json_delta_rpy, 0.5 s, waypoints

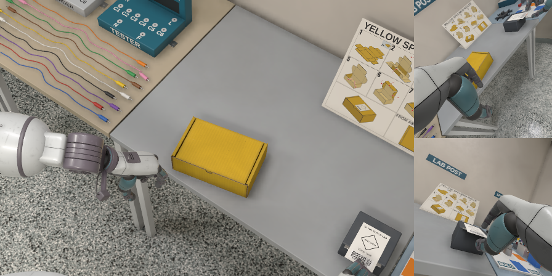R 664 -452 95, 77 -11 -63, 59 -27 76, 18, tips 21 31 153, 23 85 154, 9 54 92. L 614 99 153, -2 -3 -100, -81 58 0, 35, tips 21 -20 153, 21 -96 154, 9 -55 93. Base. Camera 59 -357 1483, 48 24 -84, 45 -90 0

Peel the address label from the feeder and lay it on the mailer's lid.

{"right": {"position": {"x": 37.8, "y": -6.2, "z": -9.7}, "rotation": {"roll": -0.3, "pitch": 0.4, "yaw": 0.0}, "grip": 0.05, "thumb": {"thumb_x": 0.2, "thumb_y": 9.3, "thumb_z": 0.0}, "index": {"index_x": 0.4, "index_y": -7.3, "index_z": 0.1}, "middle": {"middle_x": 0.0, "middle_y": 0.0, "middle_z": 0.1}}, "left": {"position": {"x": 0.4, "y": -0.5, "z": -0.4}, "thumb": {"thumb_x": -0.2, "thumb_y": 0.3, "thumb_z": 0.0}, "index": {"index_x": 0.0, "index_y": -0.2, "index_z": 0.0}, "middle": {"middle_x": -0.6, "middle_y": 0.3, "middle_z": -0.4}}, "base": {"forward": 0.1, "left": 0.1, "turn_left": 0.0}}
